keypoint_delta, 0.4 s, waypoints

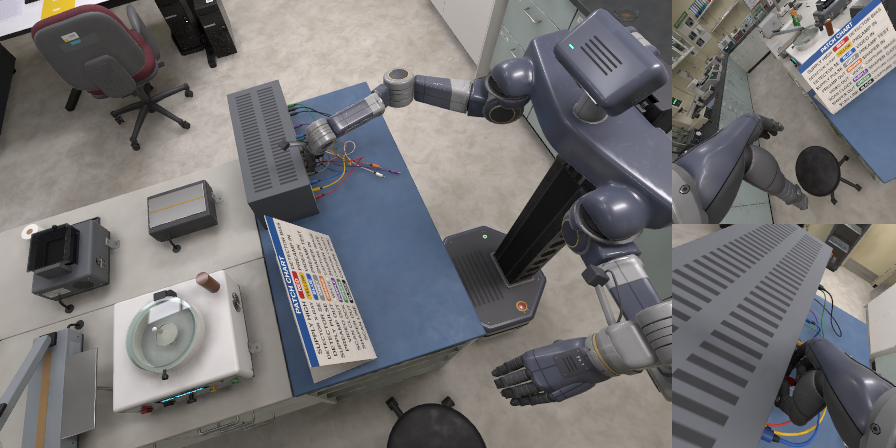R -214 1008 742, -14 96 -25, -26 21 94, 0, tips 16 36 105, 19 56 107, 7 45 62, -10 44 55, -22 42 51. L 253 732 78, 0 100 0, 96 0 27, 96, tips 15 12 123, 21 -106 124, 4 -106 125, -13 -107 122, -28 -104 102. Base. Camera 1994, -11 88 46, 99 12 0

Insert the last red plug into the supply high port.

R493500495499499499499500499t505516492i504484489m500500500r500500500l500500500 L498501499501500500501500500 B500500500
